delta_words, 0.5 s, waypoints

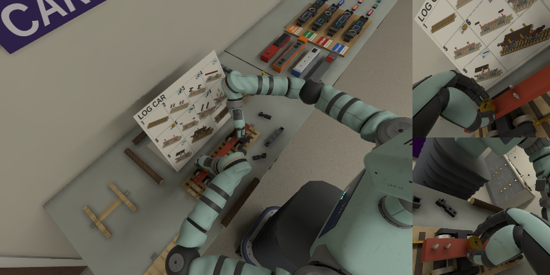R 98 775 460, 0 100 -6, 11 -6 -99, 18, tips 13 24 104, 20 56 105, 6 54 105. L -32 776 308, -7 100 3, 89 8 -46, 18, tips 13 -25 103, 20 -56 105, 5 -55 104. Base. Camera 1711, -4 87 49, 100 4 0

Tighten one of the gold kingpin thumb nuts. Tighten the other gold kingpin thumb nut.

R right 2 down 2 near 3 tipnear 1 cw 57 close 16t502513497i499494499m499493499 L left 1 down 2 cw 52 close 15t501487496i499508498m500506498 B500500500
